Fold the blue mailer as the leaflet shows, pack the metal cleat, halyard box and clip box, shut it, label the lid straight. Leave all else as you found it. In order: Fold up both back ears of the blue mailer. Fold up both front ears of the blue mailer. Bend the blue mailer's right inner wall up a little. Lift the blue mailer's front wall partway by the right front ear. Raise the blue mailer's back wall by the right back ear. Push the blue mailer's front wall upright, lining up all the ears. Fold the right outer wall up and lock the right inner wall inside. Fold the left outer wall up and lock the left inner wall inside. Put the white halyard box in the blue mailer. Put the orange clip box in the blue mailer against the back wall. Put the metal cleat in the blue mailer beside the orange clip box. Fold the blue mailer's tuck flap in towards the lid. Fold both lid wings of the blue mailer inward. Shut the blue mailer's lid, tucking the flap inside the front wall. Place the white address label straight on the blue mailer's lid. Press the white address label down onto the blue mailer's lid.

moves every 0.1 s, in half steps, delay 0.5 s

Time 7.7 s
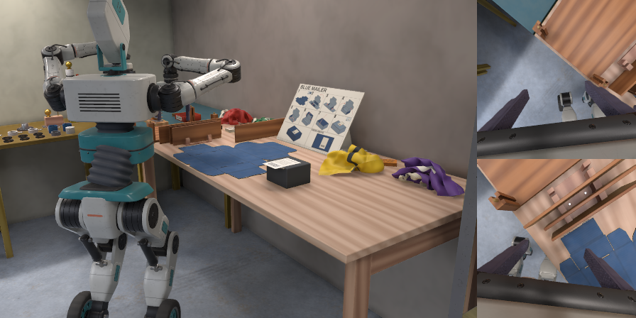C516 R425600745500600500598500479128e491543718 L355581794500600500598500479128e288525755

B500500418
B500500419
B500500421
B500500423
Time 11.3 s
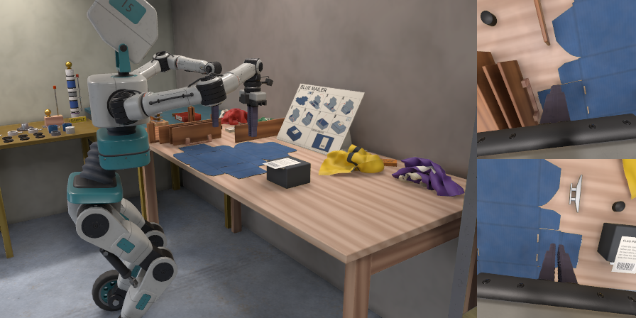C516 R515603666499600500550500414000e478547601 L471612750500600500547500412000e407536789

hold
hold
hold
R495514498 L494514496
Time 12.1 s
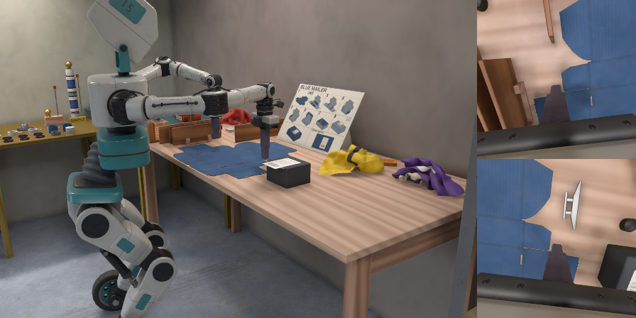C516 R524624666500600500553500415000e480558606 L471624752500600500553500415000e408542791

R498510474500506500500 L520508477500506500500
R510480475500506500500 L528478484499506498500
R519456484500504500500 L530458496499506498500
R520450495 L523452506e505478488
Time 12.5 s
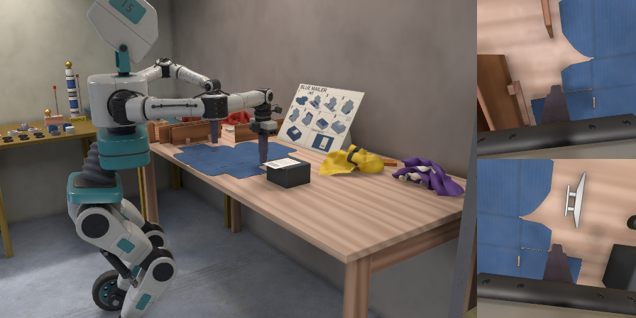C516 R522630666500600500553500415000e480560604 L469631750500600500553500415000e409544791

R516462501 L515460508e501480493
R508478503 L507478505e501492497
Le498498501
R500500500
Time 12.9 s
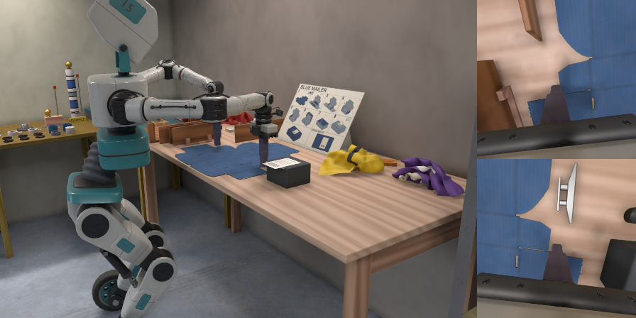C516 R523630661500600500550500413000e479561600 L473630747500600500550500414000e413545788

L500500500
R500506500 L499506498
R502540508500498500500 L503534487500496500500
R501570515500496500500 L507564479
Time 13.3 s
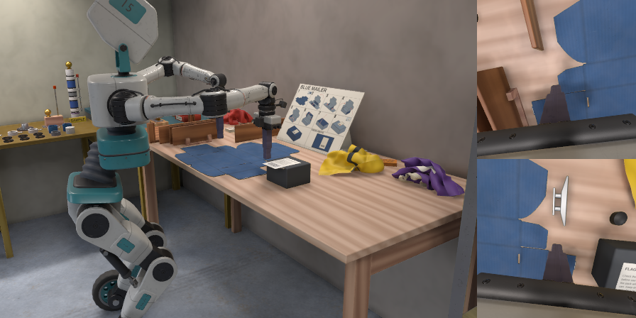C516 R526623661500600500550500413000e479558602 L476623748500600500549500413000e413541787

R497556520 L507560483
R492522520 L501538493500498500500
R489500519 L499522498
R495498512503500501500
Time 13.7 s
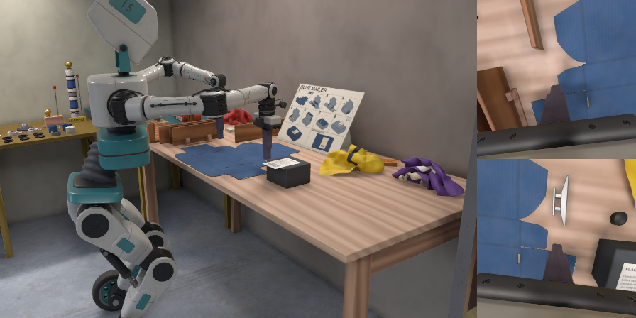C516 R526624661500600500550500413000e479558602 L476624748501600500550500413000e413542787

R495490512511498508500
R496482513522498513500
R491474518531498518500
R488464524535500520500
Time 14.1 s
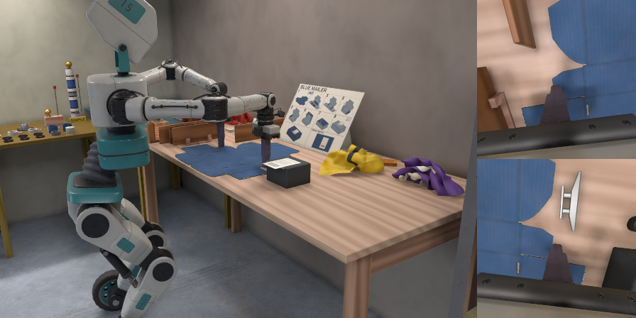C516 R525633665500600500551500414000e480562605 L477633745501600500551500414000e417546785

R480454539530498519500
R470454556523498515500
R457470575516498510500
R457490578e505494522
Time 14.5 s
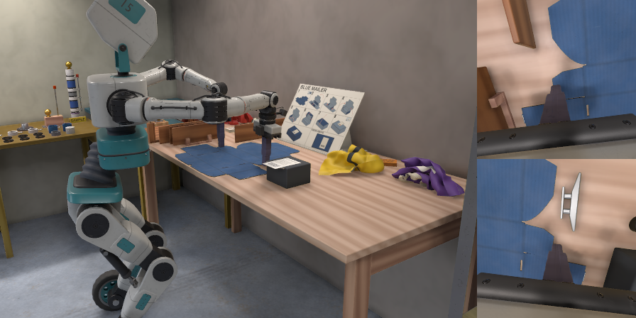C516 R525631665495599510551511415000e480563603 L477633745500600501551500414000e417546785

R458510573500500500500
R462530566496500497500 L500520500
R472544548492500497500 L500516500
R484546530491500496500 L497510504
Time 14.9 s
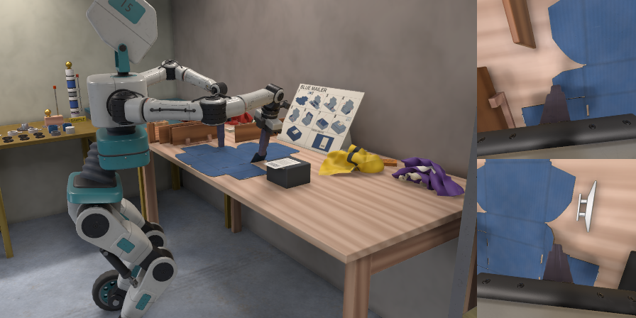C516 R520621673483594528549533419000e479563600 L477633745501600501551500414000e417546785

R493540517493500495500 L487498522
R498530505495500498500 L474490542
R500522500497500499500 L478500536
R500526500 L492516515
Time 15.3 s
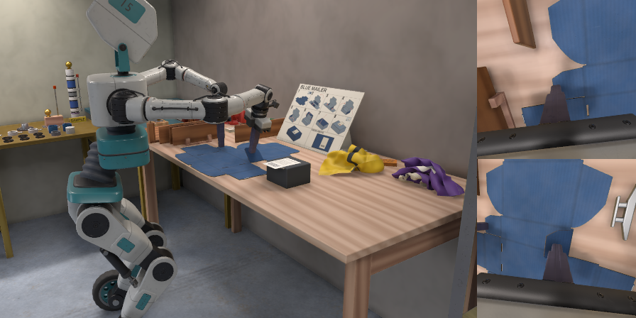C516 R511625688484595527549532419000e480564606 L477633745500600500551500414000e417546785

R500526500 L507516492
L518504478
L517500476e520494481
L511498486498500501500e508492489
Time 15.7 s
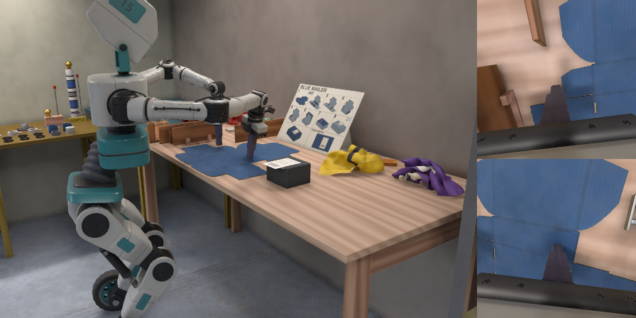C516 R509631691487597522550526417000e481565611 L474631750501600500552500414000e413545789

R500526500 L508490489488500495500
L510482488478500487500
L512472483470500481500
L515462477465500480500
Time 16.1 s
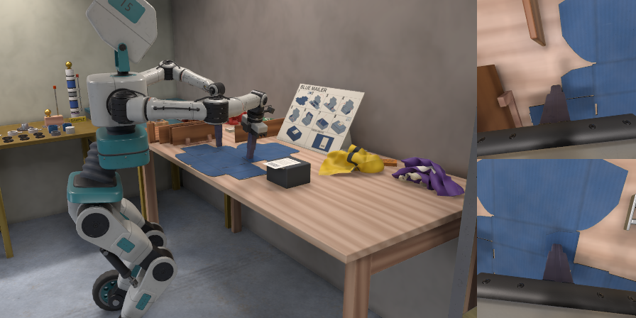C516 R509631691487597522550526417000e480566611 L475633748500600500552500414000e413546789

L526454462468502480500
L536454446475502486500
L545468426485500492500
L547490425e553486462
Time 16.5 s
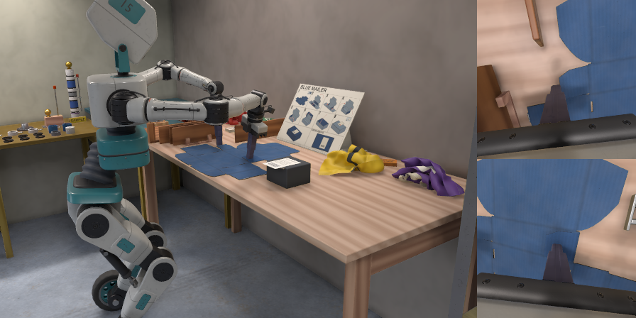C516 R509631691487597522550526417000e481566611 L475631748506599491552489415000e410546791

L544512428500500500500e562490453
L542530436503500501500e560506454
L531544455506500504500e553510455
L521546471509500504500e543510460
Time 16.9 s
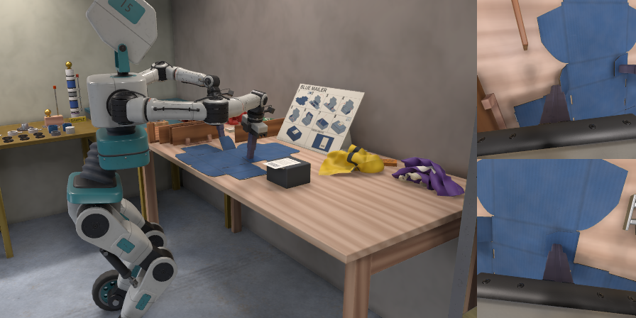C516 R510631691487597522550526417000e481566611 L480621740517594472549467419000e403548796

R498520501 L511540486507500505500
R499508498 L504526498504500504500
R508472485494500496500 L491480518509500504500
R517438462487500491500 L477438539515500508500
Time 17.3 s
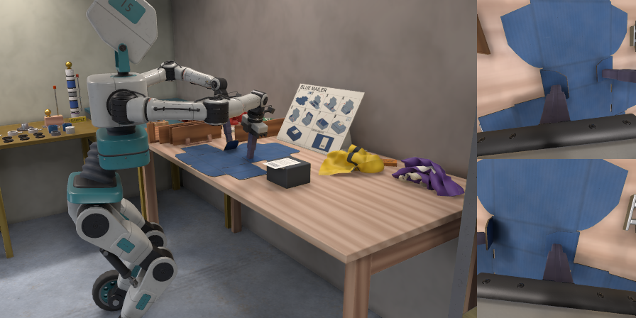C516 R510631691487597522550526417000e481566611 L489625725516595473549468419000e416547787

R521434427478500487500 L447434554522500512500
R513458393472500485500 L411460559526500516500
R475484371478500487500e481470404 L373484537523500515500e450456530
R434496361485500492500e465482370 L345496509516500510500e439460535
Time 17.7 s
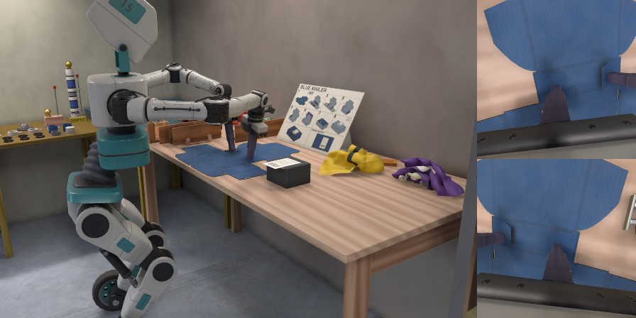C516 R510631691487597522550526417000e481566611 L491631722513597477550474417000e423549780

R406508364e450498362 L336506482508500507500e438474538
R402516381 L346516470e450486530
R433514429 L401516476
R474506475 L461506490
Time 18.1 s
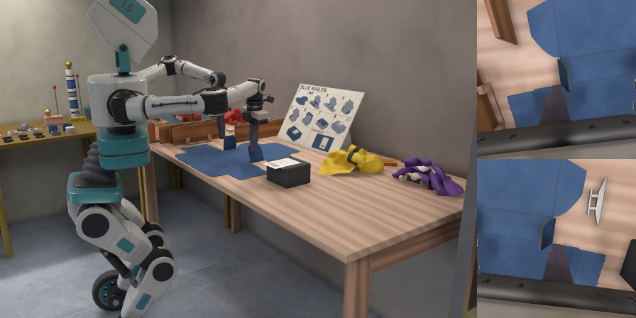C516 R512619673497600505551506414000e480557605 L476619733504600495552493415000e417540783

hold
R501502502498500501500
R498500501
hold
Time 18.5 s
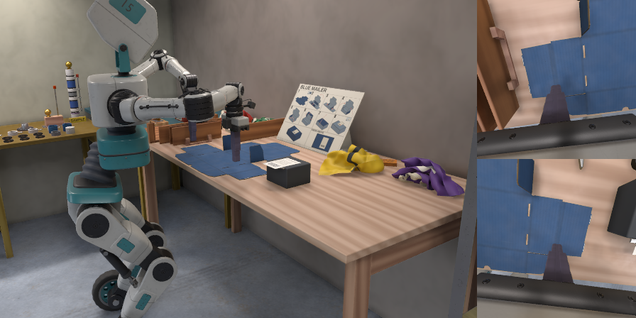C516 R494621645501600501551500414000e470556576 L443621730501600500552500414000e404534790

R496502497 L497504495
R472524476 L477518464
R448548455 L459536433
R454554458 L462546443
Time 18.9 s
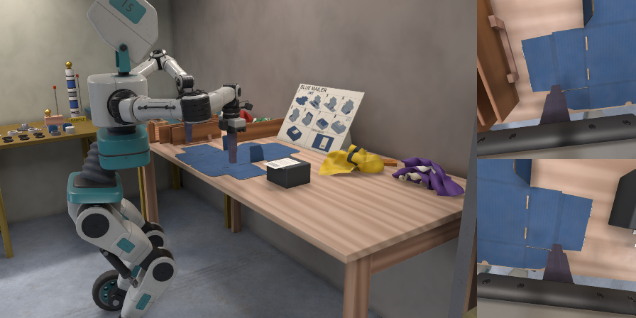C516 R492622644500600500551500414000e468556573 L441621729500600500552500414000e403534791

R475546481 L478550473
R487530505 L491544496
R488514515 L498532501
R490502516 L500520500e506504495
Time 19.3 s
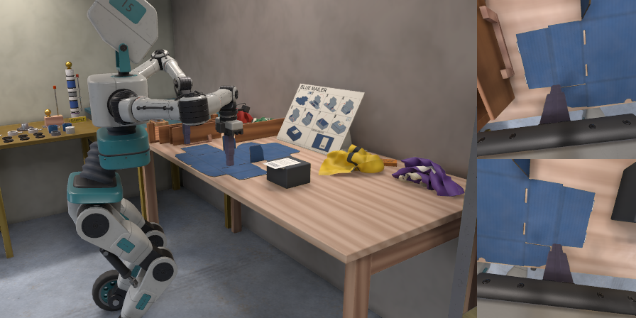C516 R490623642500600500552500414000e466557571 L439623726500600500552500415000e406534790

R495498512501500502500 L500522500500500500500
R496492511511498508500
R496484513521498514500
R493472517530500519500
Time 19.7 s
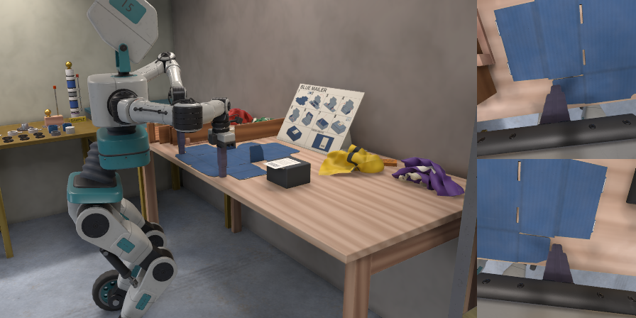C516 R482633638500600500551500414000e462561565 L434633718500600500552500414000e413537785

R488462522535500520500
R480454537532498520500
R471454553526498516500
R458468573516500510500
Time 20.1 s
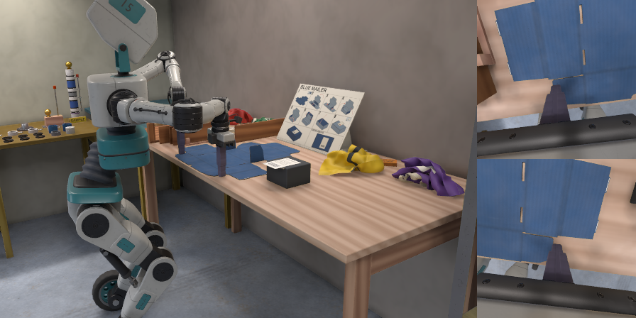C516 R482632639498600504552504414000e462561565 L434633718500600501552501414000e414535784

R456486576e531492531
R458508573500500500500e538488544
R462528566499500498500e538500544 L500520500
R473540549494500496500e535508543 L500516500
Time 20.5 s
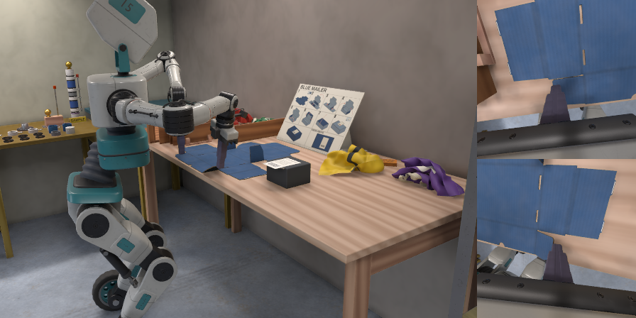C516 R480625641487596523550526417000e456561559 L434633718500600501552501414000e414536784

R483544533491500496500 L499510503
R491540518493500495500 L488500522
R496530506496500497500 L474490542
R498522501 L477498539
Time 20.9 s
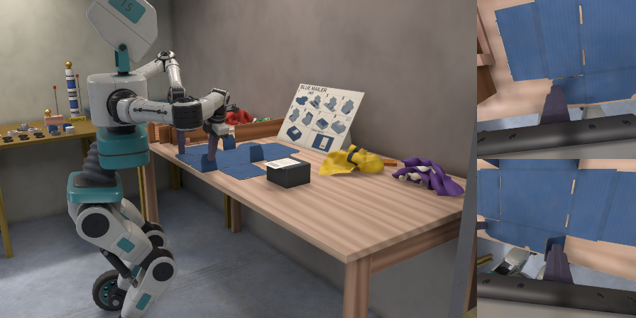C516 R470623659483595528549533419000e462560566 L434633718500600501552500414000e414535784

R500526500 L491514518
L505516493
R499526498 L515506477
L517502476
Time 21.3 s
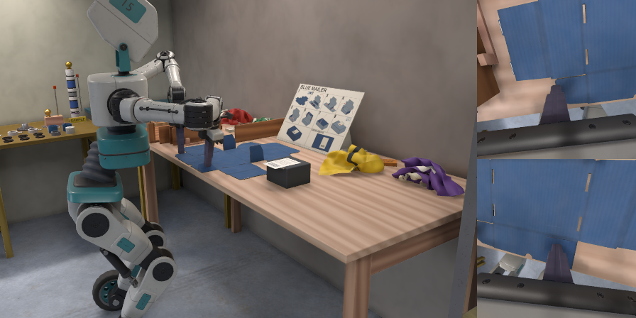C516 R466631665487596523550527417000e469562574 L432632721500600500552500414000e412535786

L512498485
L511492490490500494500
L511484490478500487500
R498526501 L512472485468500480500
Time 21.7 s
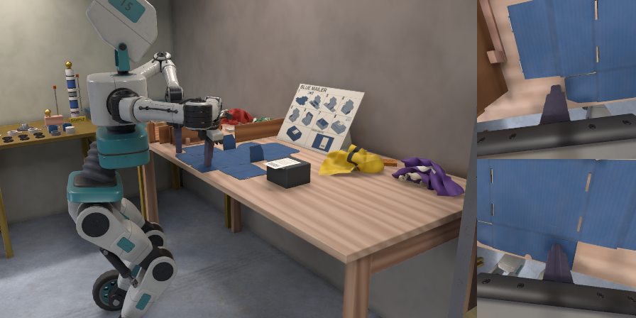C516 R466631665487596523550526417000e469562575 L430633724500600500552500414000e408537790

L518460478464500478500
L527452464468500480500
L535450449472500485500
L547466429481500489500e529486478
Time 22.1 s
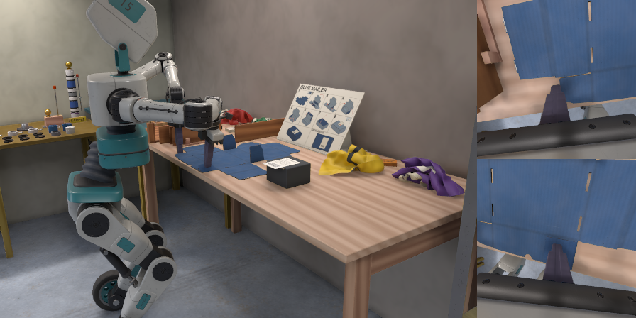C516 R466631665487596523550526417000e469562575 L431632722502600497552497414000e410537788

L550488426e576474450
L546508427500500500500e590480439
L541526435501500502500e586494436
L531540451504500504500
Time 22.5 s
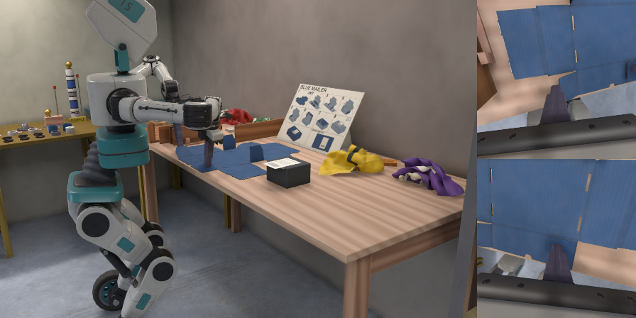C516 R466631665487597522550526417000e469562575 L434623718515596476550472418000e393540799

L522546469509500504500
R498520501 L512542485508500503500
R499510498498500501500 L505526497504500503500
R508476485494500496500e500478500 L493482517507500505500e501506497
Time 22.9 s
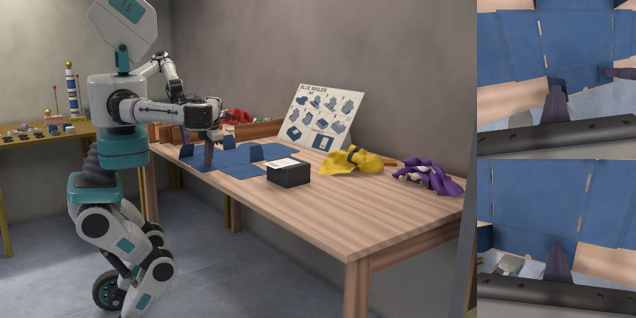C516 R466631665487596523550526417000e469562575 L443621703517594472549467419000e406536790

R519440466487500493500 L480440537513500509500e473458505
R536434439480500488500 L464436561520500512500
R547456420474500484500 L452458578526500516500
R536480443478500488500 L464480558520500512500
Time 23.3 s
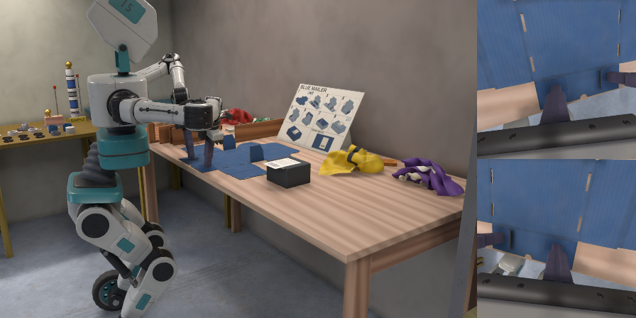C516 R466631665487597523550526417000e469562575 L447631695514596477550473417000e420538779

R513496478
hold
hold
hold
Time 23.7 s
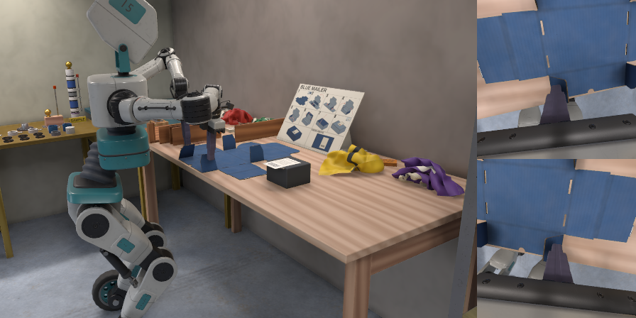C516 R472620655494599511551513415000e468557573 L442621705507599489551487415000e416532780

hold
hold
R501502502
hold
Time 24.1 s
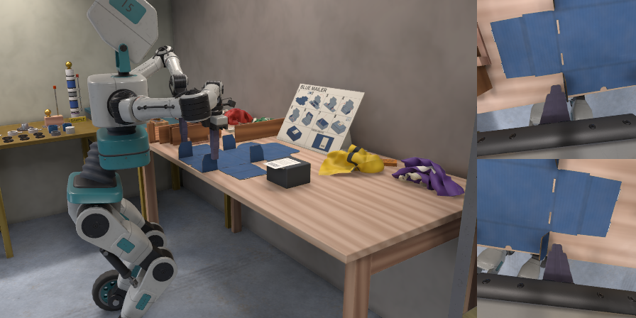C516 R475619650497600505552505414000e467555572 L439619710503600495552494415000e413529781

R500502500
hold
hold
R515502495 L510494506496486502500
R531504486 L524488512493468504500
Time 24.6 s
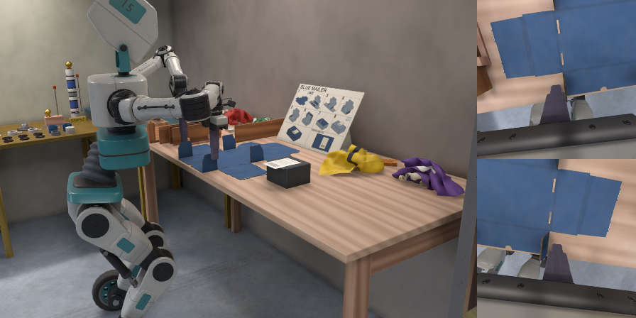C516 R475619650497600504552505414000e467555573 L439619710503600495552494415000e413529781

R554506477497500499500e494498492 L539482516487446505500e477502521
R572508470 L551480512481430507540e477502521
R582508467496500497500 L558488495479424508540e495506507
R583510465 L563500475479422508540e512506494
R583510465498500496500 L564510459481422507540e526504480
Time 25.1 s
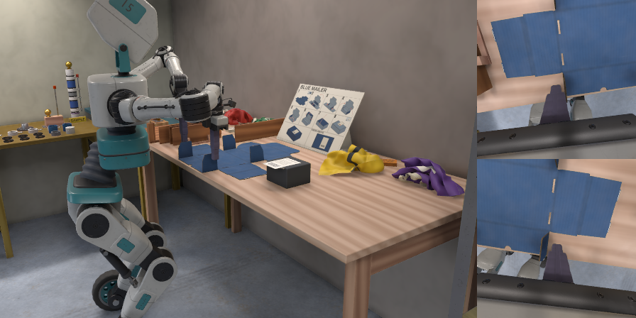C516 R476619650497600504552505414000e467555572 L439619711503600494555494417000e412530782

R582510467496500497500 L564516450481422507540e533502472
R580516468496500497500 L567518446479422506540e535500467
R574522469 L568520448480424505521
R553526476498500496500 L563532448482432505500
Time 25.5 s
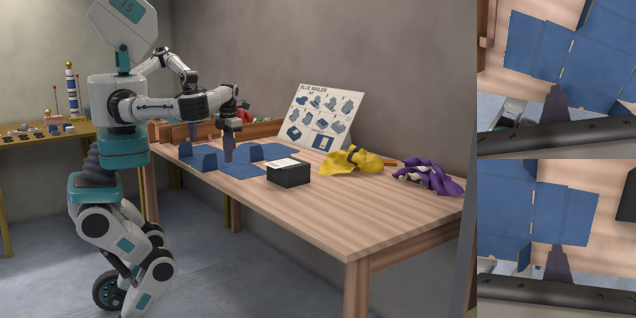C516 R491621644498600503552503414000e466555571 L450615712503598483588489454009e409531785

R529528487 L557548449484444504500
R513534495 L540562460490468503500
R503538501 L521568471
R496526509 L509552487499498498500
